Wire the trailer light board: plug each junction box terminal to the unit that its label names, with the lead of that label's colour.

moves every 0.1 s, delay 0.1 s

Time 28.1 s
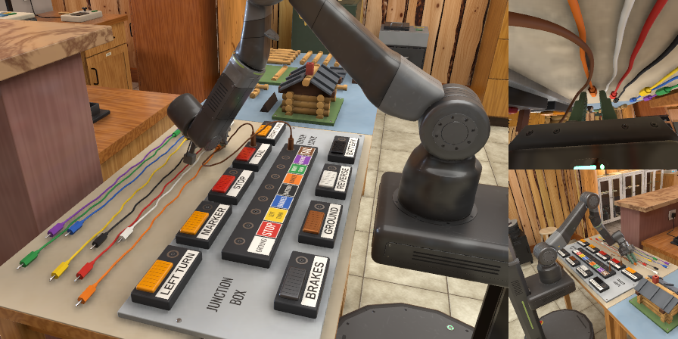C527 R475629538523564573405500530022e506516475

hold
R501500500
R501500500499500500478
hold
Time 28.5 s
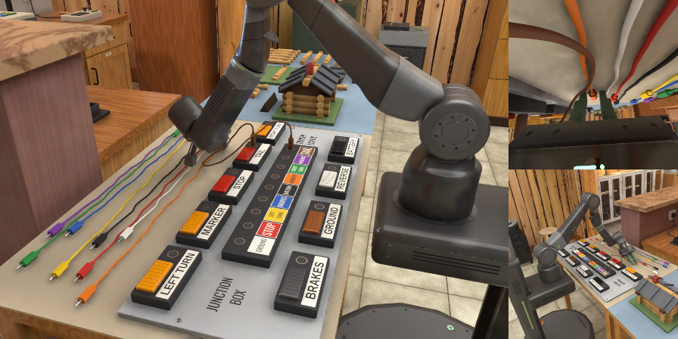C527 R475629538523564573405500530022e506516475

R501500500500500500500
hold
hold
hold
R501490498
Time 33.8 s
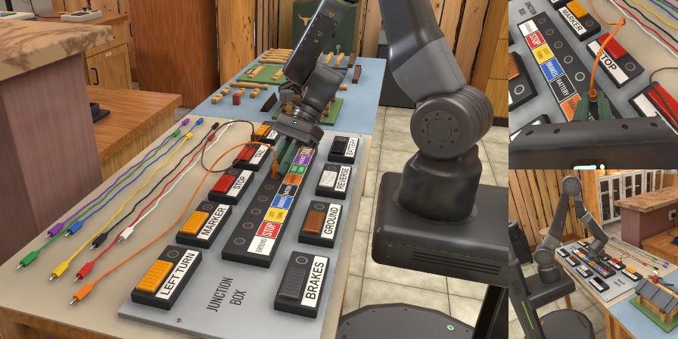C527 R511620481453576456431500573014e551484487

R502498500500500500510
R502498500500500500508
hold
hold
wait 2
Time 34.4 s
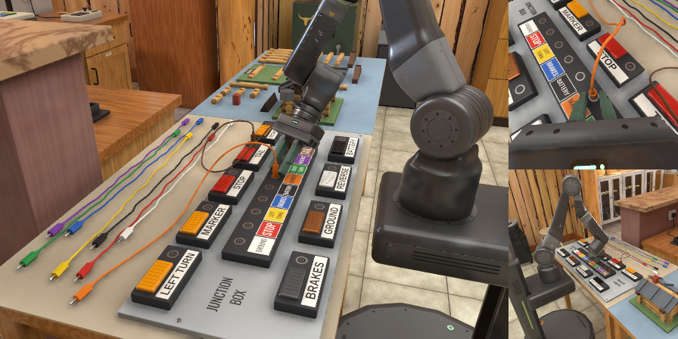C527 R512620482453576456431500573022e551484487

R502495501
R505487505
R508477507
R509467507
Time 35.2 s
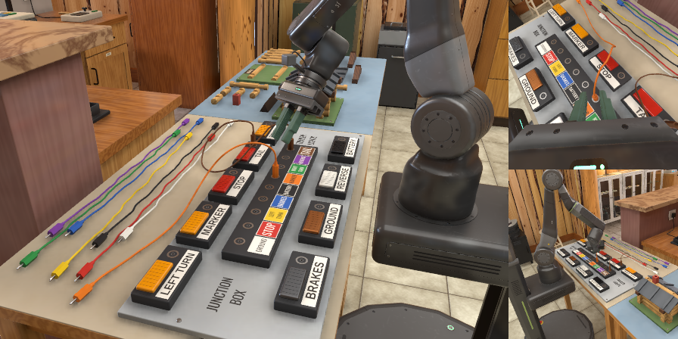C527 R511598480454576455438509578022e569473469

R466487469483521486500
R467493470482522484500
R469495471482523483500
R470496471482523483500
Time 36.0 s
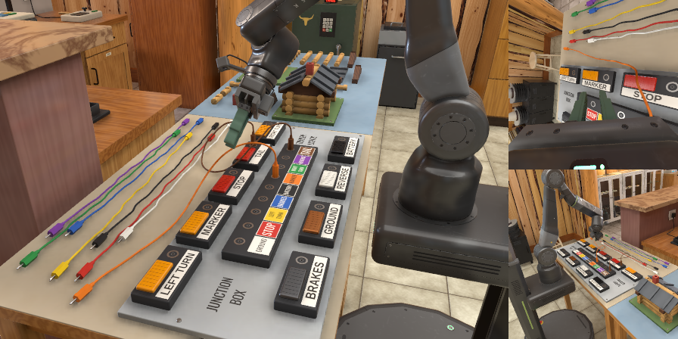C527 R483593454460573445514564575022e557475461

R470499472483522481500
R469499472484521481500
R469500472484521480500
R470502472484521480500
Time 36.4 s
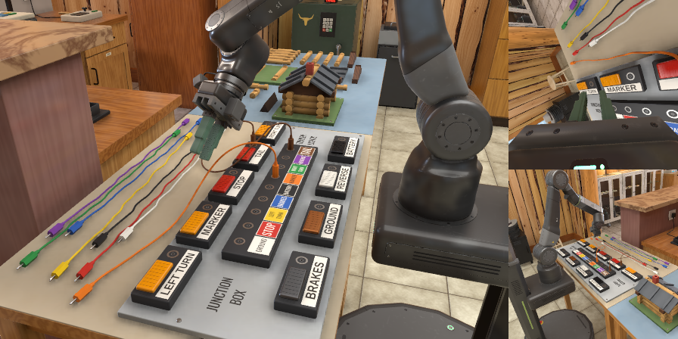C527 R471593443463572441550569552022e550477459

R471503472484521480500
R471504472485521479500
R471505472485520479500
R471507472485520479500
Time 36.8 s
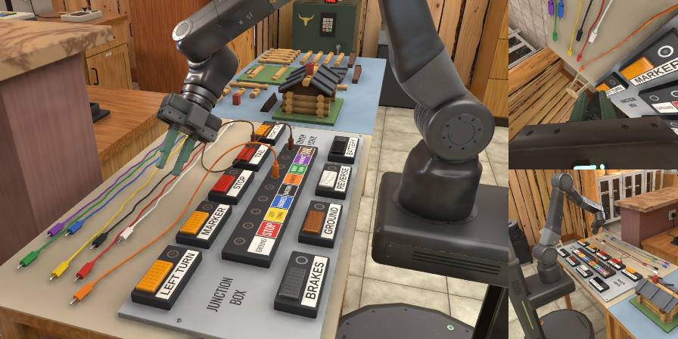C527 R456595429467569435584552512022e537484454

R471510472486520478500
R472512472486520477500
R473517472487519478500
R473523472488518479500
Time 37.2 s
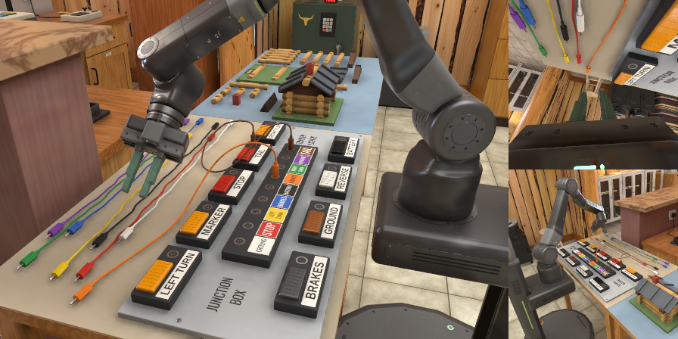C527 R444601416471566431596520478022e524493449

R475528474490514484500
R481532479494508491500
R488530485498504496500
R494525491
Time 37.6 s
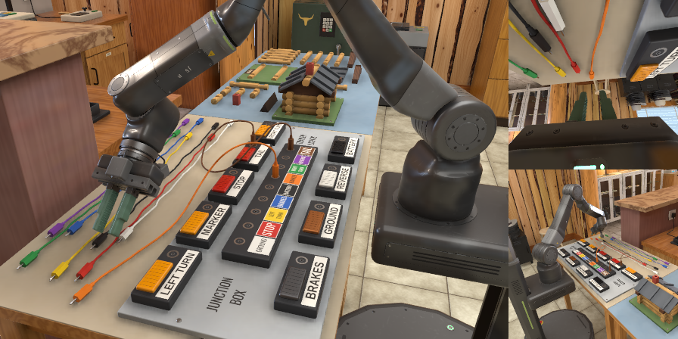C527 R435613407472565429593501464022e514502446

R498516496
R500507499
hold
hold
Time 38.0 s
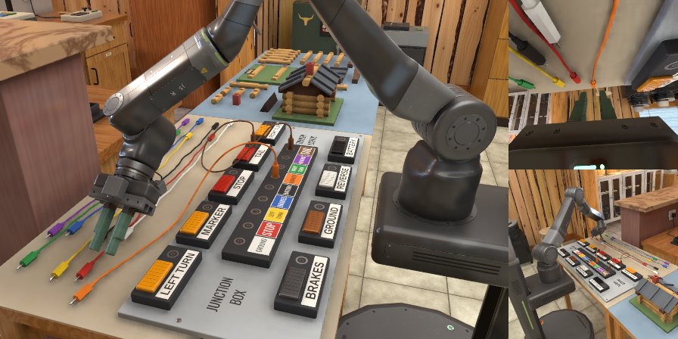C527 R434619405472565429593500463022e510507444

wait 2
R502499501
hold
R501499501
hold
R501499501
hold
R499501496
R495504487499501500500
R492508479499502500500
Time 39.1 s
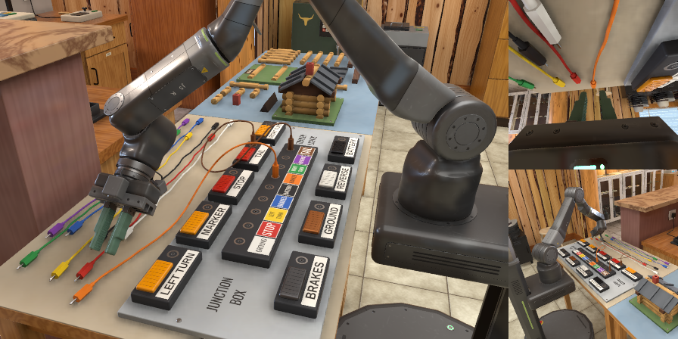C527 R433620404472565429593500463022e509508443

R490511476
R491514477500502500500
R493515482
R497513489
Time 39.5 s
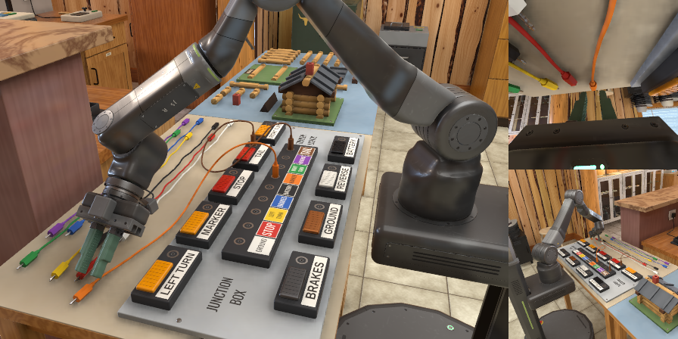C527 R429625394470564430592500460022e505514437

R498510495
R500506498
hold
hold
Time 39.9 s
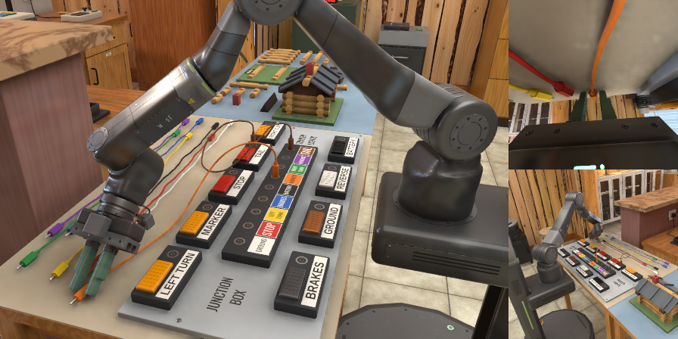C527 R428629392470564430592500460022e504516436

R501500500499500500479
hold
hold
hold
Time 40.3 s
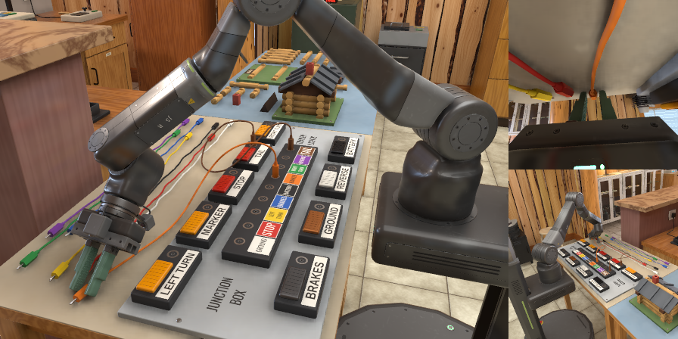C527 R428629392469564429592500460020e503517436

hold
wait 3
R502491502
R504481504501499500500
R505469507504499501500
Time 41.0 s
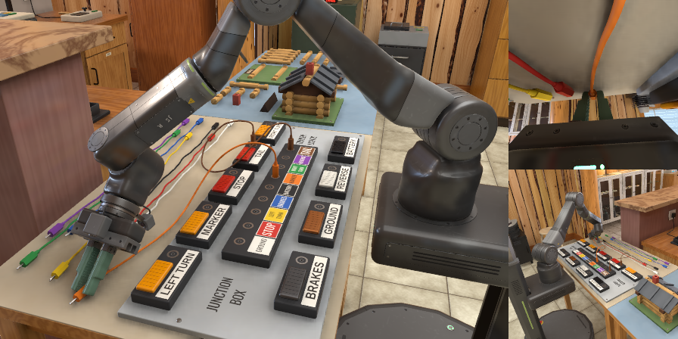C527 R428627392470564429592500460014e505514436

R507463509507500501500
R510457513514499502500
R513454516520497504500
R516455518524496504500
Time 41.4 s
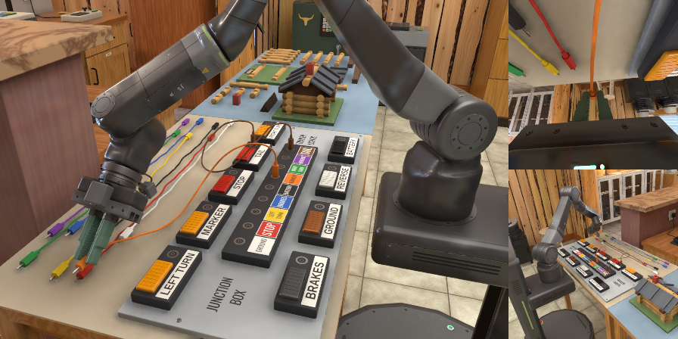C527 R432611397469573439592508463014e519499435

R519460520525496503500
R522466524526496502500
R525471527526495501500
R526477529525495500500
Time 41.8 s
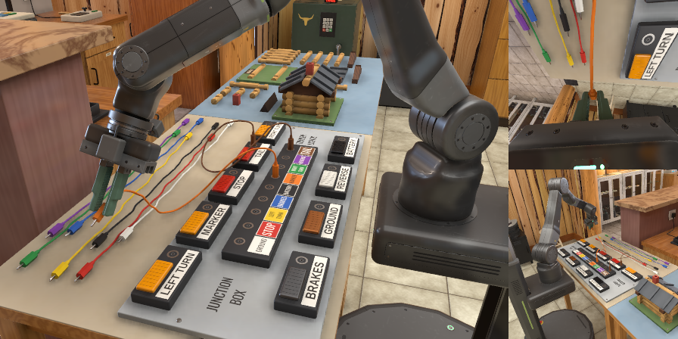C527 R440595406468589468594524475014e536486432

R527482531525495499500
R528487532526494498500
R528491532526494497500
R528494531525494496500
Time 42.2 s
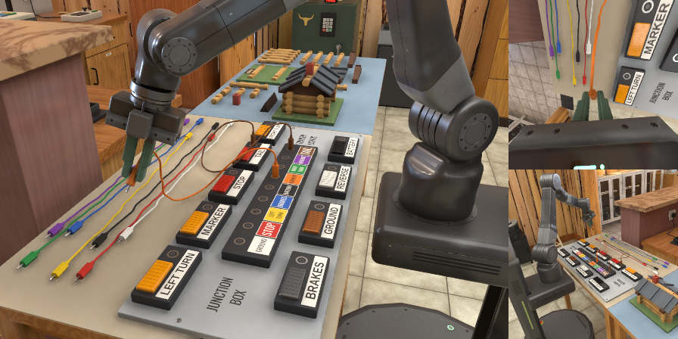C527 R451588420471596500595529493014e546481432

R529497531525494495500
R528501531524495493500
R527505530524495492500
R526511529524495491500
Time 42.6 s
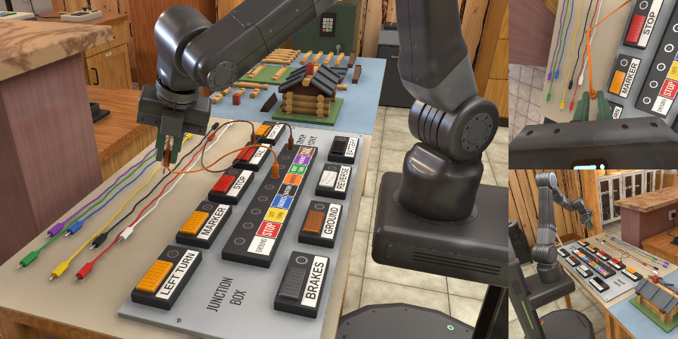C527 R463587433477592532597521511014e549480430

R524518527523495491500
R521530524519496492500
R518538520515498493500
R513540514509499496500
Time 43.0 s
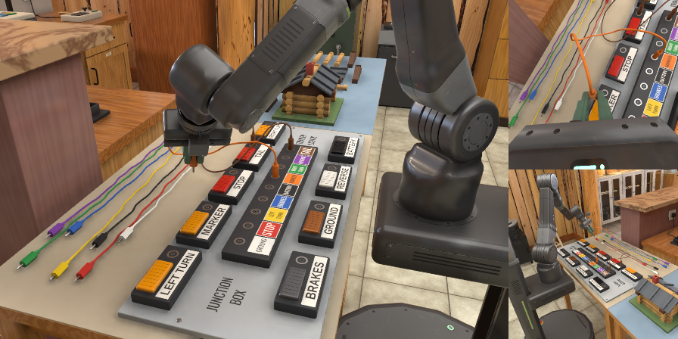C527 R472598444484580558598503522014e540486425

R508536509
R505529505
R503522502
R501515501
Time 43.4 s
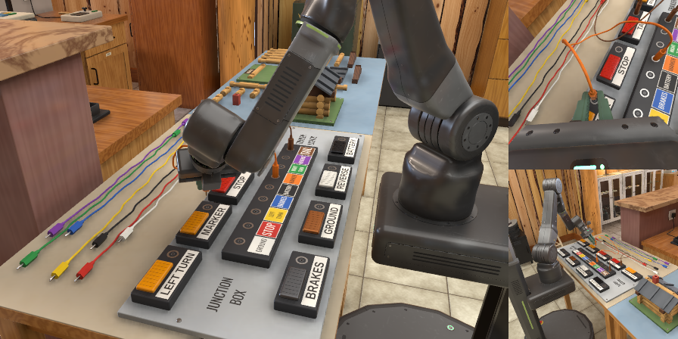C527 R475612448486577563597500522014e532492422

R501510501
R501507501
R501506501
hold
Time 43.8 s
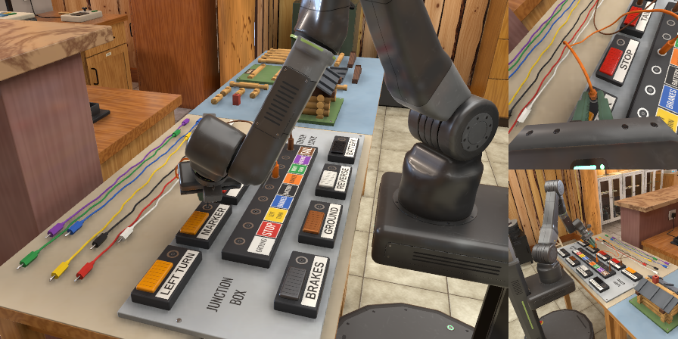C527 R475617448486577562598500522014e529494421

R501501500
hold
hold
hold
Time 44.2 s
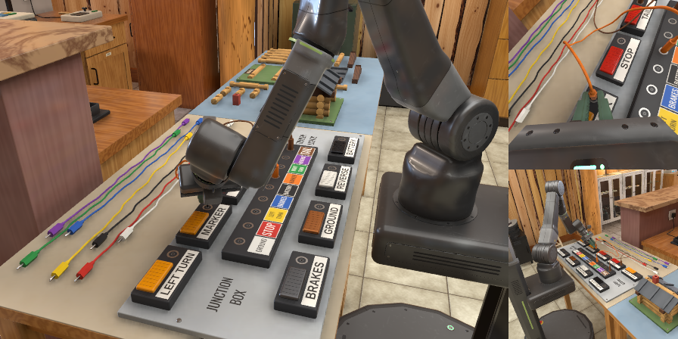C527 R475617448486576563597500522014e529494421

hold
R501504501
R501509501
R501511501
R501511501
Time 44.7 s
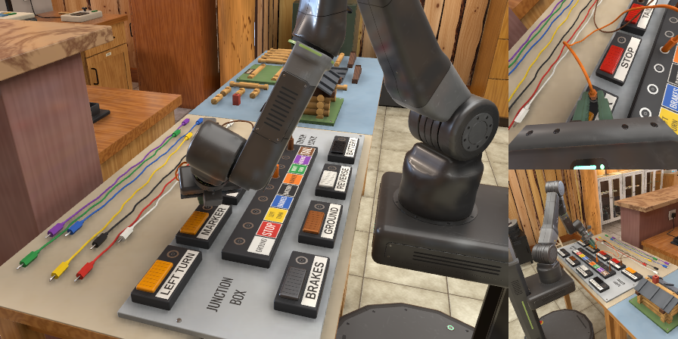C527 R475619448485576563597500522014e527496420

R501511501
R501508501
R501502501
R501498501
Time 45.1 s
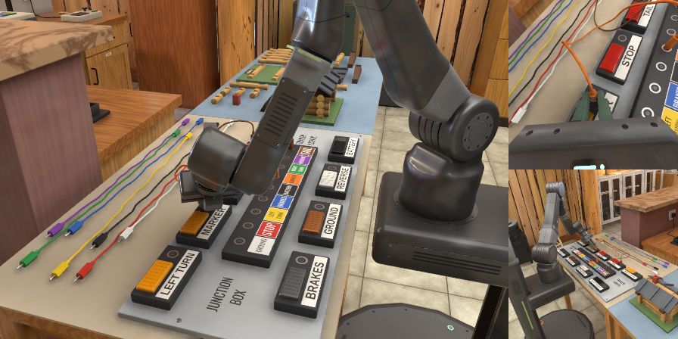C527 R475620448485576564597500522014e527496420

hold
hold
R501498500500500500510
R501498500500500500508
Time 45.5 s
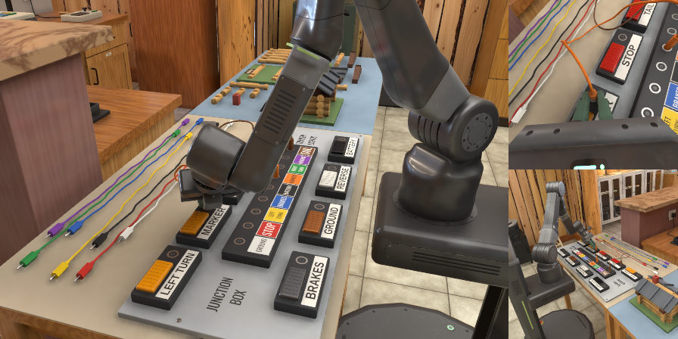C527 R475620448486577562597500522014e527496420

hold
R502498500
R502498500
R502491496
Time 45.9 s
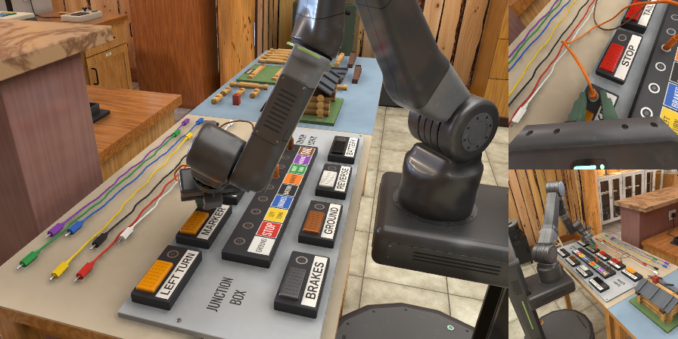C527 R475620447486577562597500522022e528495420

R503482491
R503471489
R503463492
R503458507501497497500
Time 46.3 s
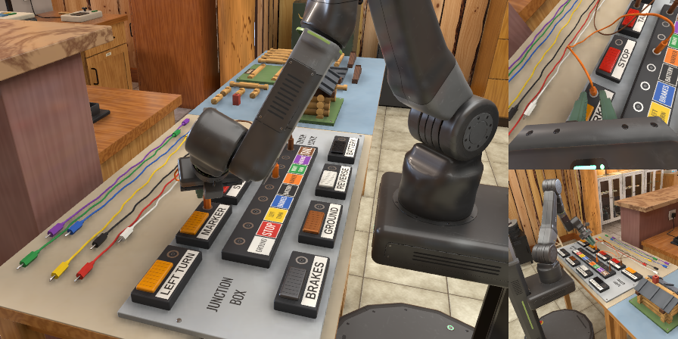C527 R476608443486577562597500522022e536489421

R503459524502493493500
R502470540504487486500
R502483548505481479500
R501491549506478476500
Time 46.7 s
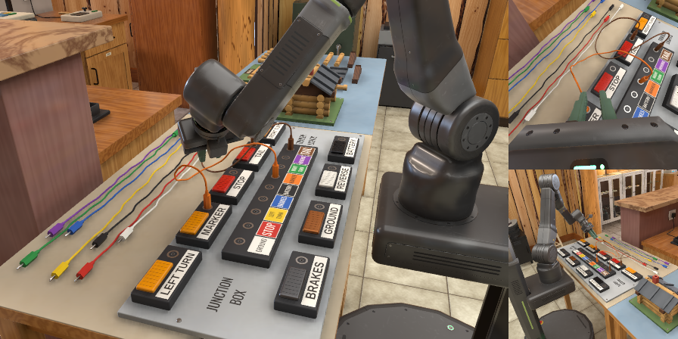C527 R477595458489576564589479540022e543483431

R501494547505477476500
R502496546505478476500
R502496546504478476500
R502497546504478475500
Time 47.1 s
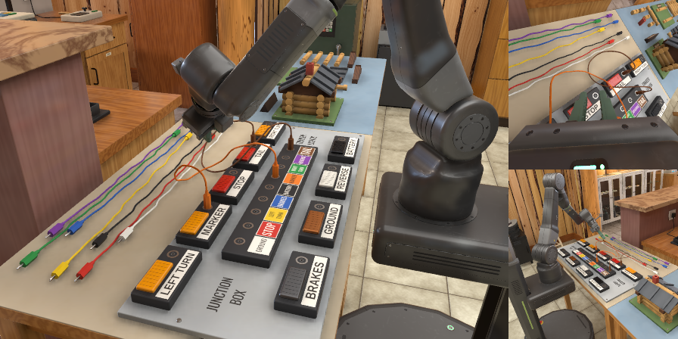C527 R477593479495575566558448563022e541482440

R502498546504478475500
R501499546503478475500
R501498545502478475500
R501499545502479475500
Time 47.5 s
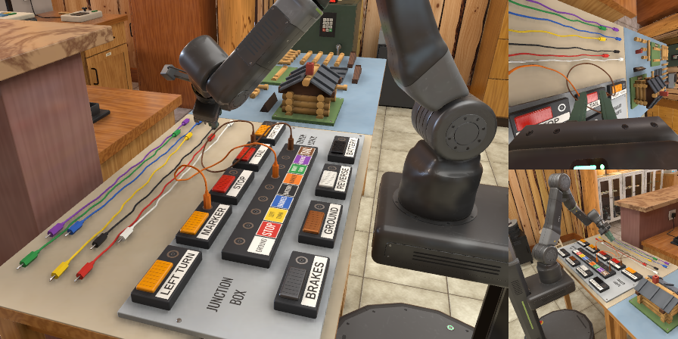C527 R477593499500572569512431572022e537484450

R502500545502479475500
R502501546501479474500
R502502546500479474500
R502503545500479474500
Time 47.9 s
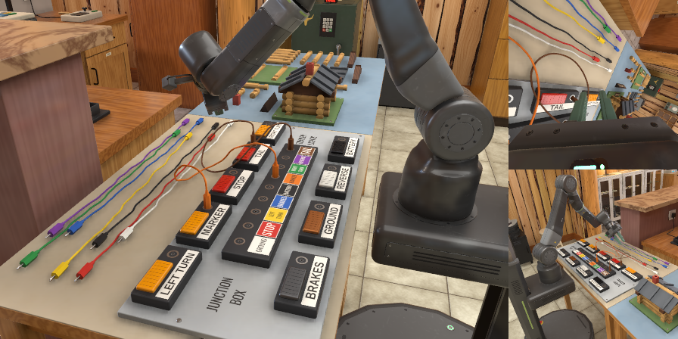C527 R477593519506570571463435567022e533487459

R502504544500479474500
R502506544499480474500
R502508544499480474500
R502511543498480474500
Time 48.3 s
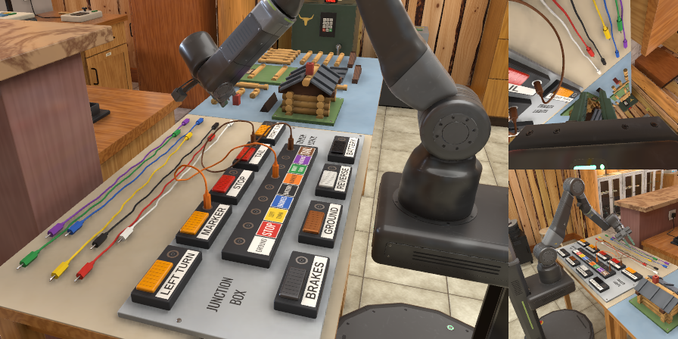C527 R477596536511568573427455552022e529491467

R502514543498480474500
R502520544498482475500
R502527543498484478500
R502531535498489486500
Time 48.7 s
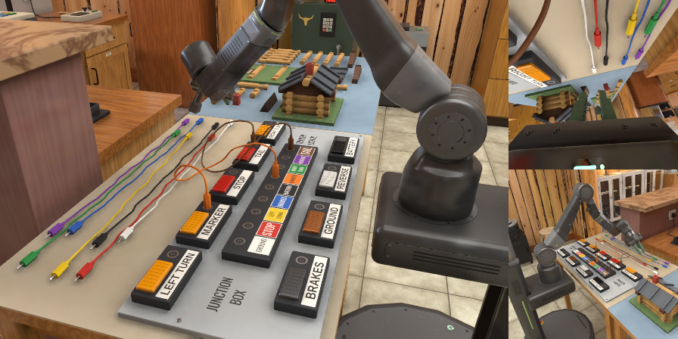C527 R477606558516565575404493527022e521502483

R503531526499495493500
R502527516500498498500
R501522508
R501511502
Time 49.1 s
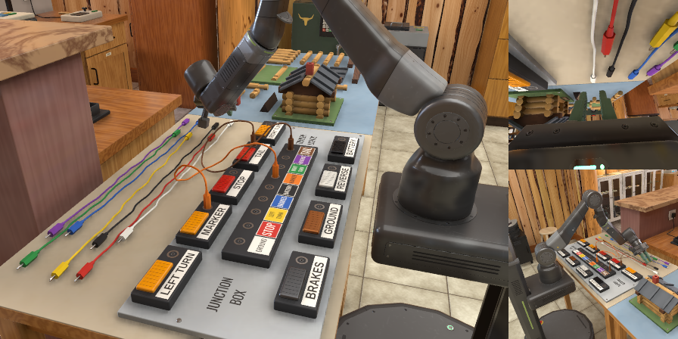C527 R478618567517564575402500522022e517511491

R501503500
hold
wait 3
R500499498
hold
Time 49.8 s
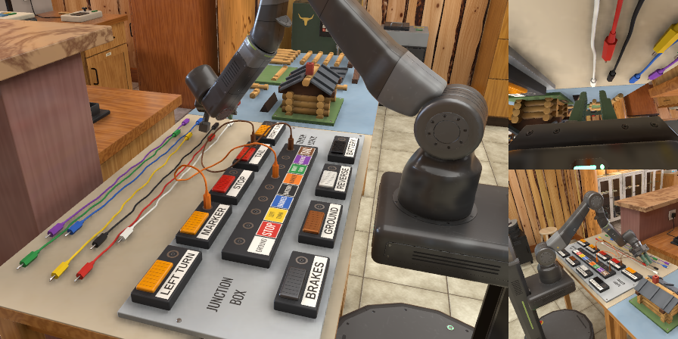C527 R478619567516564575402500522022e516511491

hold
hold
R504505512500503500500
R507511524500505499500
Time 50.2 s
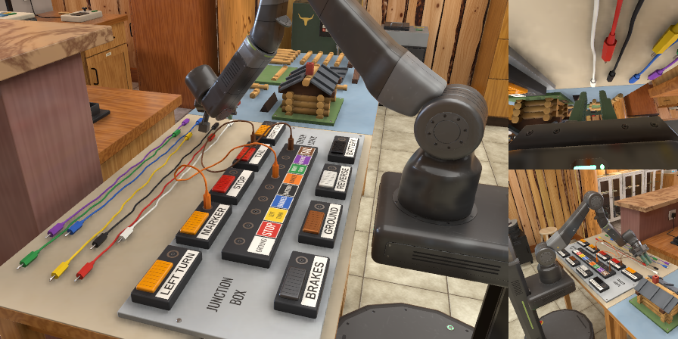C527 R478619568518564575403500524022e516513492

R507518529500505499500
R506519525500504500500
R505517516
R503513507
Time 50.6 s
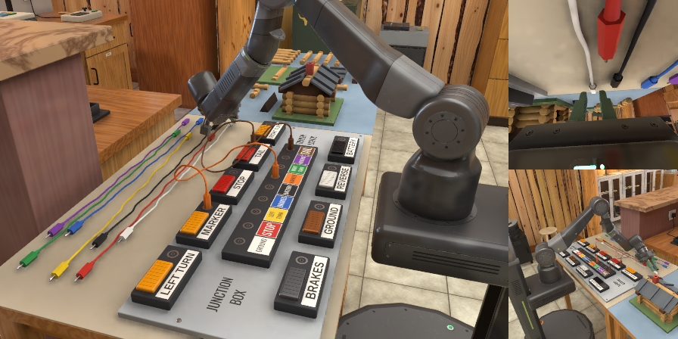C527 R480628579523564573404501529022e514521500

R501507502
hold
hold
R500500500500500500479
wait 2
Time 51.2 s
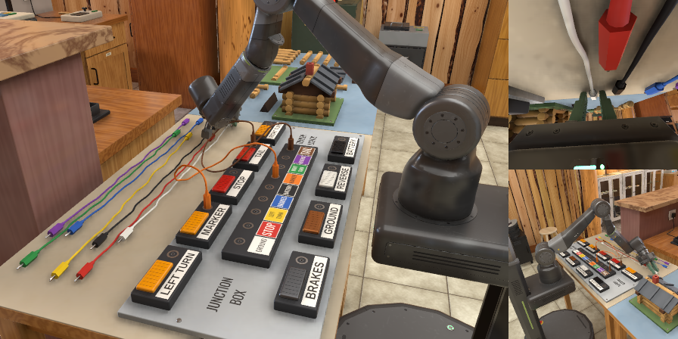C527 R481629580523564573404501529021e513523501

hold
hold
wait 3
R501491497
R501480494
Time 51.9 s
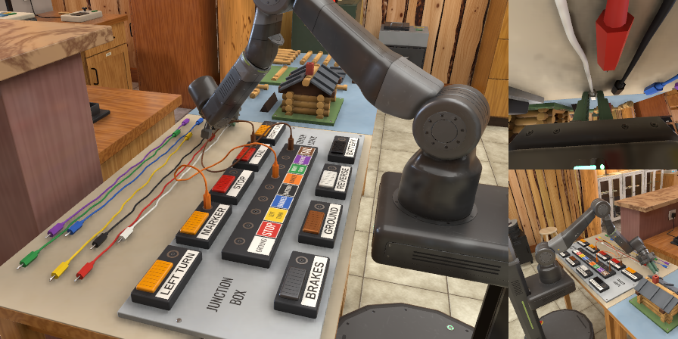C527 R480629580523564573404501529014e514522500

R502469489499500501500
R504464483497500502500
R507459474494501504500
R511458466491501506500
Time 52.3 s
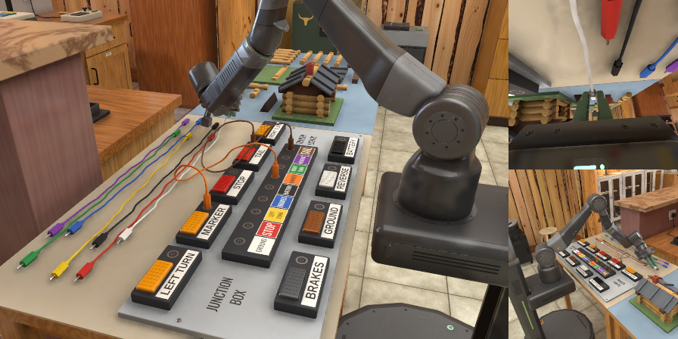C527 R481618576522566572404500529014e518513496

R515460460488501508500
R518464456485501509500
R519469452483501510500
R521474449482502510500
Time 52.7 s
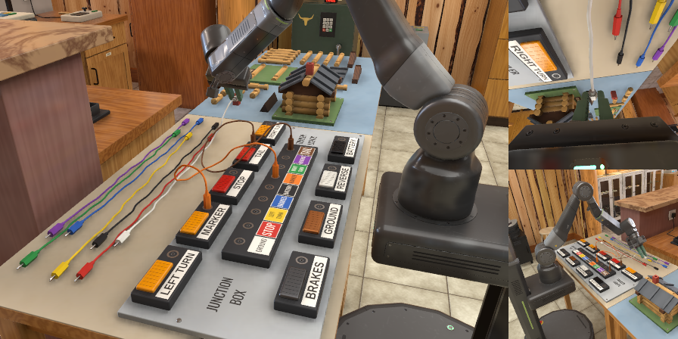C527 R487601559514579559405494530015e532493483

R522478447482502510500
R522482445482502510500
R523486443481502509500
R523489442480502509500
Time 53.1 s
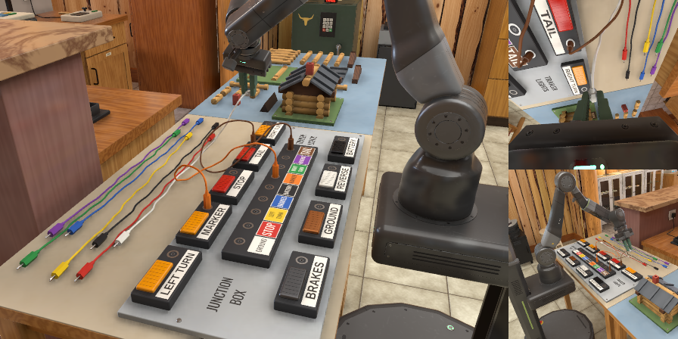C527 R498591534500594533407488536014e556477468

R523491441479502509500
R524493441479503509500
R524495441479503509500
R524496441479502508500
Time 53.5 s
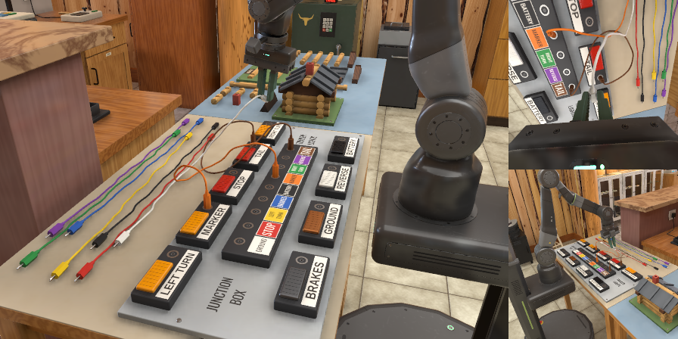C527 R508587509488599504411487543014e573471459

R524498440479502508500
R523500441478502508500
R523504442478502507500
R523508443478502507500
